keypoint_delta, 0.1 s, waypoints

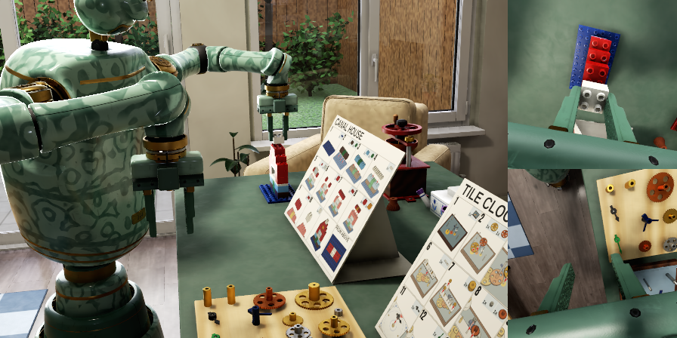R -149 350 898, -1 100 0, 98 1 18, 48. L 55 381 1671, -1 100 1, 99 1 14, 30. Base. Camera 560, -1 27 96, 100 4 0

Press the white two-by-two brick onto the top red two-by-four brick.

R500500500 L500500500490500498509500501 B501500500
